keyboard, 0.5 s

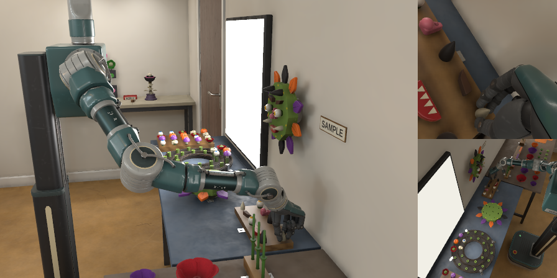R 213 589 1007, 0 100 0, 76 0 65, 11, tips 15 32 125, 24 58 126, 7 58 125, -10 40 66, -22 39 60. Base. Camera 626, 0 28 96, 100 1 0

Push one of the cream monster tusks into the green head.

> a11 r36 w13 x11 thumb 1 11 -3 index -1 -5 -2 middle -1 -4 -2 ring 0 0 -5 little 1 0 -5
